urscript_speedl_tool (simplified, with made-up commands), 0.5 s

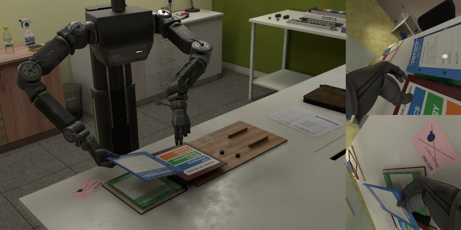R -236 812 1437, 95 -11 -28, 1 94 -34, 2, tips 13 33 104, 18 47 105, 7 47 105, -11 44 102, -23 44 92. L -4 773 1491, 1 100 -9, -10 9 99, 34, tips 12 -16 104, 20 -63 106, 5 -63 105, -8 -34 56, -18 -33 50. Base. Camera 920, -1 41 91, 100 3 0

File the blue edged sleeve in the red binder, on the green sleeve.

right: speedl(in_tool([0.001, 0.001, -0.001, 0.00, 0.00, 0.00]), a=5)
right: rq_move(255)
right: set_thumb([0.000, 0.000, 0.000])
right: set_index([0.000, 0.000, 0.000])
right: set_middle([0.001, -0.003, -0.002])
right: set_ring([0.000, 0.000, 0.000])
right: set_little([0.000, 0.000, 0.000])
left: speedl(in_tool([0.002, -0.001, 0.000, 0.00, 0.00, 0.00]), a=5)
left: rq_move(146)
left: set_thumb([0.000, 0.000, 0.000])
left: set_index([0.000, 0.000, 0.000])
left: set_middle([0.000, 0.000, 0.000])
left: set_ring([0.000, 0.000, 0.000])
left: set_little([0.000, 0.000, 0.000])
set_base([0.000, 0.001, 0.000])
